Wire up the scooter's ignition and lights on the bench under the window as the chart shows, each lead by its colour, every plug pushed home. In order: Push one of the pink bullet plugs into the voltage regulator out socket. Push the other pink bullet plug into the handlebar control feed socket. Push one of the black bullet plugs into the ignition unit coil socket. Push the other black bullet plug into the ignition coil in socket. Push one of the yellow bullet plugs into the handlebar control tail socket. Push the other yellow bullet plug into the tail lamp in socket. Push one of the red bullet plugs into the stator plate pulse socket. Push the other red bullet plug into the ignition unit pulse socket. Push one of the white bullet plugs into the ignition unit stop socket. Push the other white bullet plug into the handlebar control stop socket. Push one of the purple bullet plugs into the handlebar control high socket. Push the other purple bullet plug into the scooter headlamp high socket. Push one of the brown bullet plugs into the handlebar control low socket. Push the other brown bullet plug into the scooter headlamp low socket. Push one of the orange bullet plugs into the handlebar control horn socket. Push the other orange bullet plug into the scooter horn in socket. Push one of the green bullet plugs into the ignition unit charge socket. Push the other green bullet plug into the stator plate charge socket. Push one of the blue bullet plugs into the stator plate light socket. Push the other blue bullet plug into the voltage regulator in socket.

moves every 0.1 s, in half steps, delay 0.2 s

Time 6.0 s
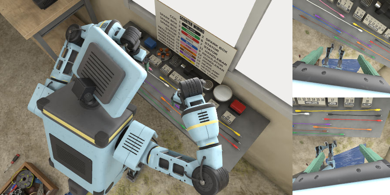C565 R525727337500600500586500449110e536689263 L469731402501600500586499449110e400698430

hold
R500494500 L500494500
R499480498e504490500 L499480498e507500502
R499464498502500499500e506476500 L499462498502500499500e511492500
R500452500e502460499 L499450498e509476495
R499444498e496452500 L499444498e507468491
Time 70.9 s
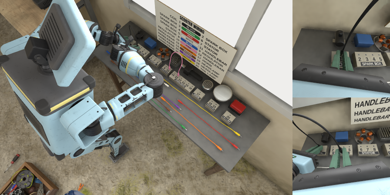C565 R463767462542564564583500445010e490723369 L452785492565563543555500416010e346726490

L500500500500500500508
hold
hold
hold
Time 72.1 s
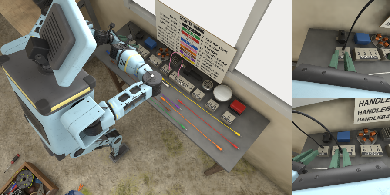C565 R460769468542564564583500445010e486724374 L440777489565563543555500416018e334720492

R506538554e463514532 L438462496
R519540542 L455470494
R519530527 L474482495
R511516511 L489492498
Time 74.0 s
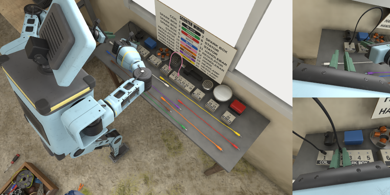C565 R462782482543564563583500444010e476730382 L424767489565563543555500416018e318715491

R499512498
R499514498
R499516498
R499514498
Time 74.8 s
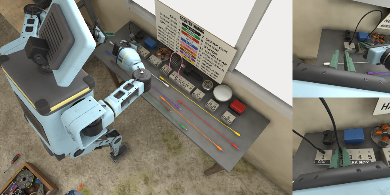C565 R462784482543563564583501444010e475732381 L424767488565563543555500416018e318715491

hold
hold
R500508500498500501500
R500502500500500500515
R500502500500500500508e501492502
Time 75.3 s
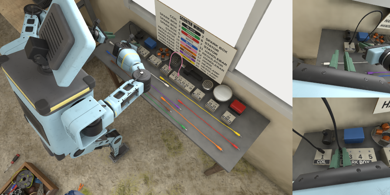C565 R462785482544563564583500444010e475733381 L424767488565563543555500416018e318715491

R501500502e501492504
hold
R497500499
R497496499
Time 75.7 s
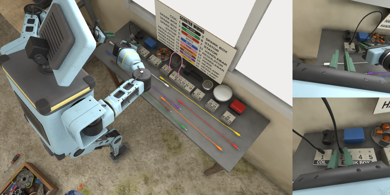C565 R462786482544563564583500444018e475732382 L424767489565563543555500416018e318715491

R498496494
R489486483
R480472471
R470454456
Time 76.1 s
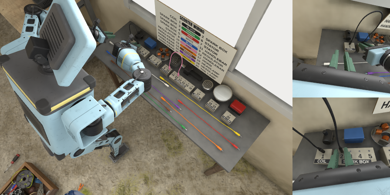C565 R461784481544563564582500443018e475732382 L424767489565563543555500416018e318715491

R463444444498500501526e528472485 L500500500498500501518
R466442434496496500500e530466482 L497502499500504504500
R474448428489492498500e533464479 L496502500501508513500
R499470425473484497500e540460470 L490506497502516527500
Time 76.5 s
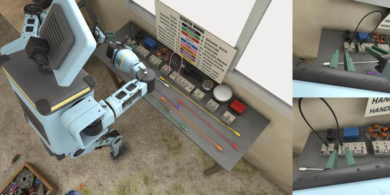C565 R453773469543564564583500445039e482726377 L424767488565564542554501416031e318715491

R524492424457474495500e547454460 L486510497503524540500
R544502421448468494500e548450453 L481512496502530551500
R552510418442464495500e545450450 L477514496502534555500
R556512418440462493500 L475512497503534557500
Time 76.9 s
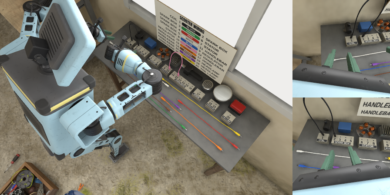C565 R455769454536575555590486459044e489720372 L422769488554576536541513410036e320710492

R556510418440462493500 L474510499503534559500
R557510416440462493500 L474510499503536559500e563464503
R559510415440462493500 L474508499503536559500
R561508414440462493500e512470476 L474506499503534559500
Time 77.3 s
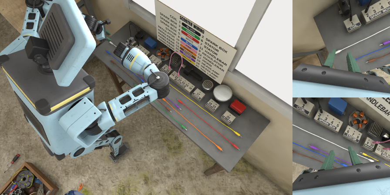C565 R468771434529593523595470499044e498708360 L416772488522594527503527404036e332701494

R561504414440462493500e508470482 L472506500503534559500
R561504414440462493500e506476487 L473506502503534559500
R561506414440464493500e505484490 L473506502503534559500
R564500417441462493500 L476500505505534556500
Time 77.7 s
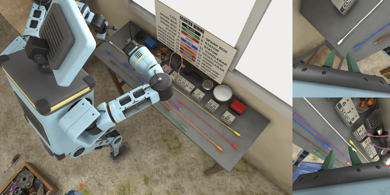C565 R481773416532594490589474539044e500703356 L410774488487595529466524409036e347696492

R562500418443462492500 L476500505505534556500
R553500428448468494500 L477502502502530551500
R545498444457474495500 L484500502503524540500
R527500466473484496500 L491498504503514525500
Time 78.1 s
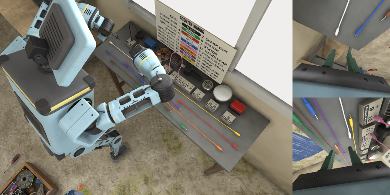C565 R492773400541584466575490565044e501701354 L405774489462584538441509420036e358695490

R513500484488492496500 L494500502502506512500
R504500494 L498500501500502504500
hold
hold
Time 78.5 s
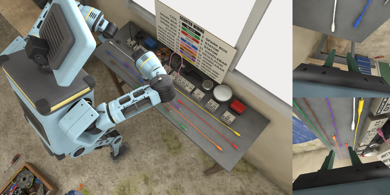C565 R498772394548577457567500574044e501701353 L403774489452577543433500426036e364696488

hold
B500499500
B500497500
B500495500
B500492500
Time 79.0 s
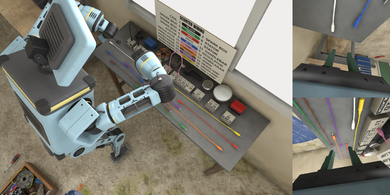C565 R498773394548577457567500574044e501701353 L404774489453577543433500426036e365696487

B500489500
B500486500
B500483500
R500500500 B500481500
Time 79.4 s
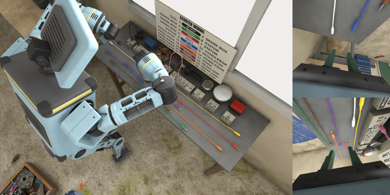C565 R501773390548577457568500574044e504701350 L407774486453577543433500426036e368696484

B500479500
B500476499
B500474499
B500472500
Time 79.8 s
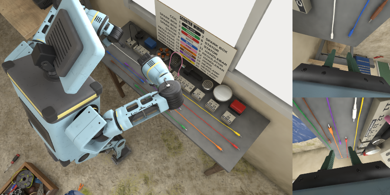C565 R506773385548577457568500574044e509701345 L412774480453577543433500426036e372696480

B500470500
B500468500
B499466500
B499465500
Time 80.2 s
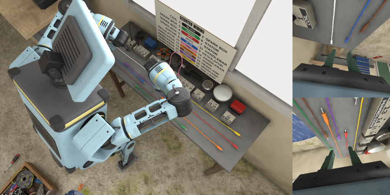C565 R517772375548577457568500574044e520701334 L423774470453577543432500426036e384696469

B500464499
B500463499
B500461499
B500461500
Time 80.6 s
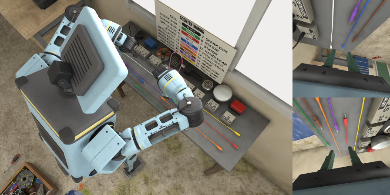C565 R528772363547577457568500574044e531701322 L434774459453577543432500426036e395696458

B500460500
B500460500
B500460499
B500460499
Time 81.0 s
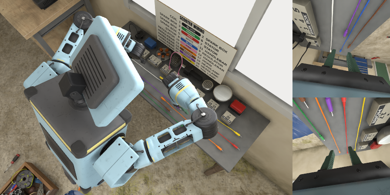C565 R538773352547577457568500574044e540701313 L444774448453577543432500426036e404696448

B500460500
B500461500
B499461500
B499462499
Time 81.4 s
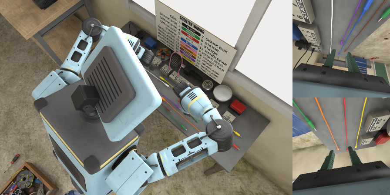C565 R552773338547577457568500573044e555701298 L458774434453577543432500426036e419696433

B500463500
B500465500
B500466500
B500468499
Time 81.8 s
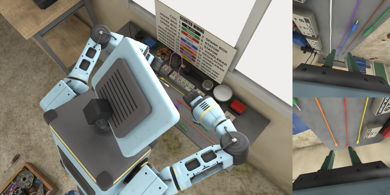C565 R563773327547577457568500573044e566701286 L469774423453577543432500427036e430696422

B500469499
B500471500
B500473500
B500476500
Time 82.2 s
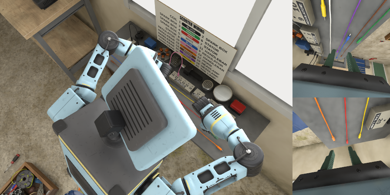C565 R571773318547577456568500573044e573701278 L478774414453577543432500427036e438696414

B500478500
B500480500
B500483500
B500486499
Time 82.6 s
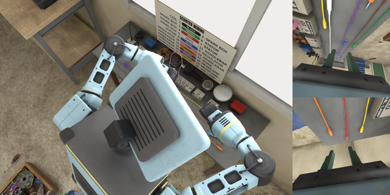C565 R579773311547577456568500573044e581701271 L485774407453577543432500427036e445696407

B500489499
B500491500
B500494501
B500497500
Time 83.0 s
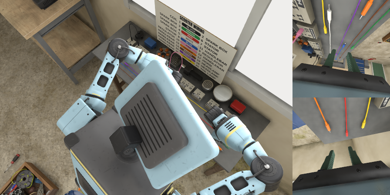C565 R583773306547577456568500573044e586701265 L490774402453577543432500427036e451696401

hold
hold
hold
hold
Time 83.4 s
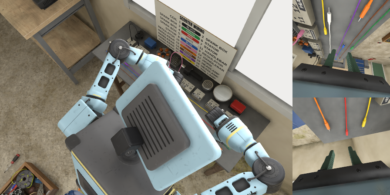C565 R583773306547577456568500573044e586701265 L490774402453577543432500427036e451696401

hold
R503502503 L501502504
R508508510e494490513 L505506509
R521522526e487488527 L514516520
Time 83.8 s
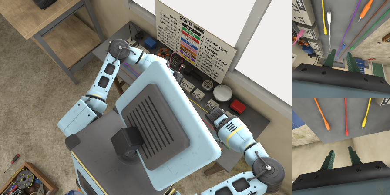C565 R584773306547577456568500573044e586701265 L490774402453577543432500427036e451696401

R534532543 L524526534
R544542558 L531534546
R549550560 L535540551
R548546558500498500500 L533534547502500499500
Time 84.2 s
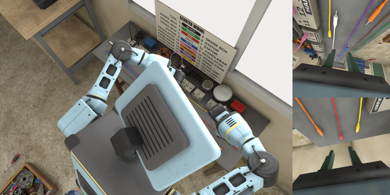C565 R589778313547577456568500573044e584700270 L494778407453577543432499427036e453698400

R541540551 L529530540
R526526533 L518518525
R513512516 L509508512
R505504507 L504502505
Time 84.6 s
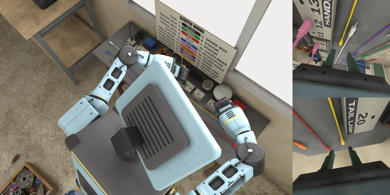C565 R598787324547577456568501573044e579709279 L501785416452576543432499426036e459705398

hold
hold
hold
L498502501500500500480
L495504504500502500500
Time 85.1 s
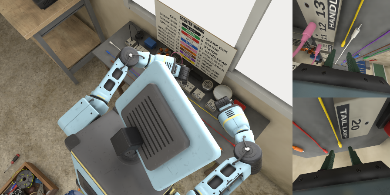C565 R599788326547577456568500573044e577711281 L501786417453577543432500426036e460706397

L493506505
L493506505500502500500
L495506504
L499508503
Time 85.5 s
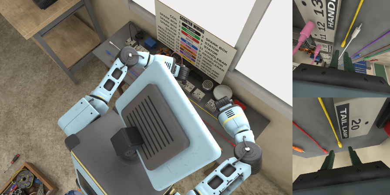C565 R599788326547577456568500573044e577711281 L501787418453577544431500427016e459706398

L500510500
L500512500
L500510500
L500510500
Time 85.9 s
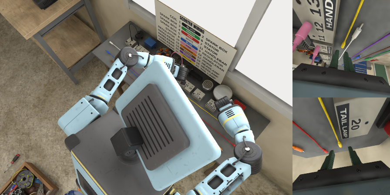C565 R599788326547577456568500573044e577711281 L500789418453577544431500427016e459708398

L500510500
L500512500
L500510500e506500498
L500510500
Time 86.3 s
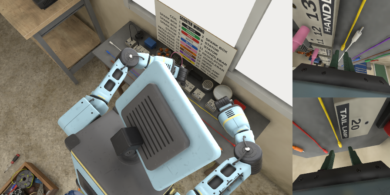C565 R599788326547577456568500573044e577711281 L500791418453577544431500427016e459709397

L503510501
L500512500
L500510500
L500510500
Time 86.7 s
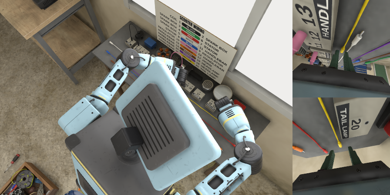C565 R599788326547577456568500573044e578711281 L500793419453577544431500427016e460709397

L500510500
L500510500
L500500500
hold
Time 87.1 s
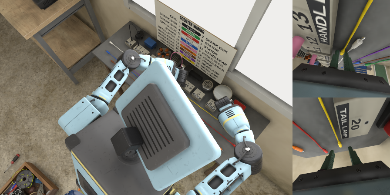C565 R599788325547577456568500573044e578711281 L500795419453576544431500427016e461711397

hold
hold
hold
hold
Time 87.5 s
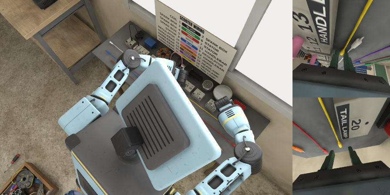C565 R599788326547577456568500573044e578711281 L500795418453577544431500427016e461711397

L500502500502500499484
L500504500
hold
hold
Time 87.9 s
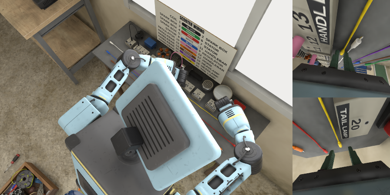C565 R599788326547577456568500573044e578711281 L500795418453576544431500427015e461711397

hold
hold
hold
hold
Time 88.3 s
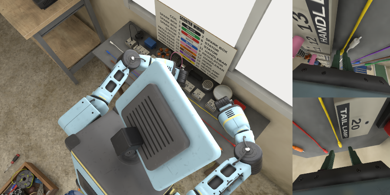C565 R599788325547577456568500573044e578711281 L500795418453576545431500427010e461711397

hold
hold
hold
hold
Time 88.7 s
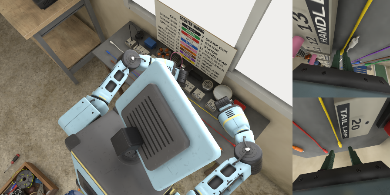C565 R599788325547577456568500573044e578711281 L500795418453576545431500427010e461711397

hold
hold
hold
hold
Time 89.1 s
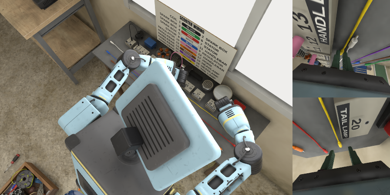C565 R599788326547577456568500573044e578711281 L500795418453576545431500427010e461711397

hold
hold
hold
hold
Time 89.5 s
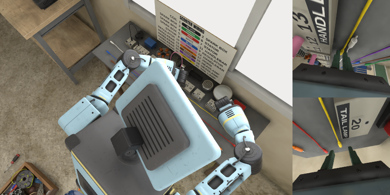C565 R599788326547577456568500573044e578711281 L500795418453576545431500427010e461711397

hold
R505506496500500500474
R508512493
R506516493
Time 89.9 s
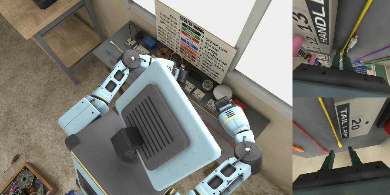C565 R599788325547577456568500573044e578711281 L500795418453576545431500427010e461711397

R502516499
R501518502
R501518502
R500516500
